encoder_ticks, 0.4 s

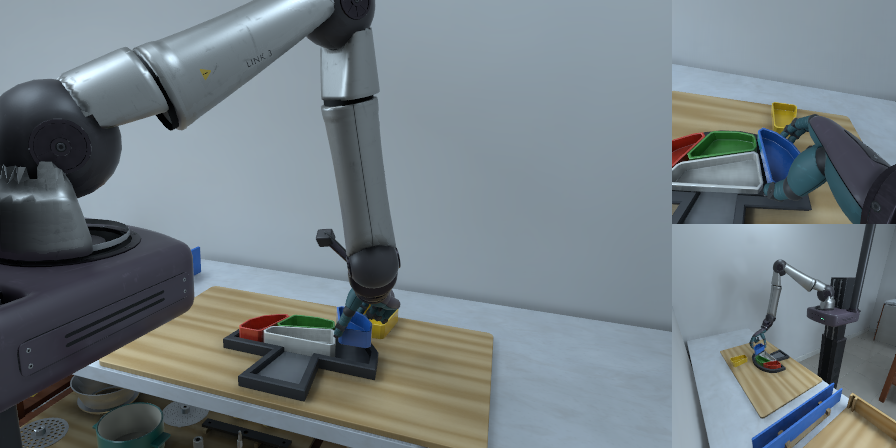R joints 33 63 -1 104 -65 -40 54, 522 -135 91, 11 43 -90, 98 -17 4, 70, tips 16 2 125, 24 90 125, 7 85 125, -10 43 56, -22 42 51. Torso joints 854. Base. Camera -260 -448 501, 88 40 -25, 42 -91 3
2424,2766,2038,3233,1312,1588,2659,70,16,2,125,24,90,125,7,85,125,-10,43,56,-22,42,51,854,0,0,2048

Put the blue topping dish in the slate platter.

2416,2772,2039,3239,1365,1588,2629,55,16,12,125,23,86,126,7,79,124,-10,42,56,-22,42,51,854,0,0,2048
